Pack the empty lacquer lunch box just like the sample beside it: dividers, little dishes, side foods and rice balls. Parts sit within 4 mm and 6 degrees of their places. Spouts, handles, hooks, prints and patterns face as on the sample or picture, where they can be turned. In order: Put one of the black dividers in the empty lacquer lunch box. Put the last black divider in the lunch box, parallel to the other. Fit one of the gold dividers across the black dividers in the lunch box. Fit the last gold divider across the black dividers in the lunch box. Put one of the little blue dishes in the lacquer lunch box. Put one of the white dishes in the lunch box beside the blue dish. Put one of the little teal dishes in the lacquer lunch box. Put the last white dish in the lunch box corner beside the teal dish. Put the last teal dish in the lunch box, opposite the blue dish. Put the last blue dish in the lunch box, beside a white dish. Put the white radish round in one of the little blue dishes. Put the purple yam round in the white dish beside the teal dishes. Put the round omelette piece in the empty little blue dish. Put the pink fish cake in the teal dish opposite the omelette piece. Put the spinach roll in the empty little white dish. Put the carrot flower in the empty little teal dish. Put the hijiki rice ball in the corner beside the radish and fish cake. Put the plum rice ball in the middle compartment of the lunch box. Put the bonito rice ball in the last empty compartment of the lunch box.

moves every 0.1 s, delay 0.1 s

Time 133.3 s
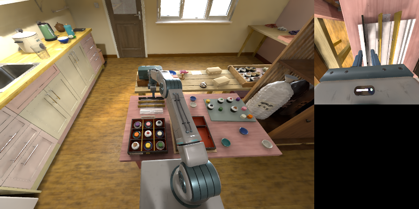C548 R493678436500600499503499400025e516589356

hold
hold
hold
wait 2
R500509500
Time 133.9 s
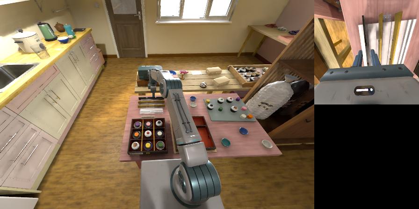C548 R493678436500600500503500400025e517589357

R500519500
R501522500
R501517501
R500509500
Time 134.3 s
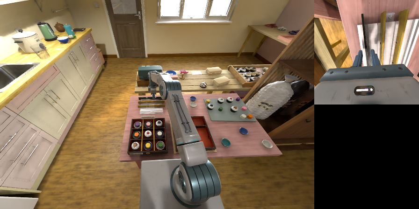C548 R493686436500600500503500400025e516594358

R500503500
hold
hold
R500500500500500500476
hold
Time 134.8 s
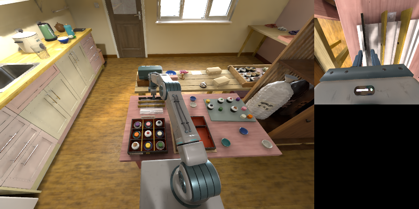C548 R493686436500600500503500400024e516594358

hold
hold
hold
hold
R500487500
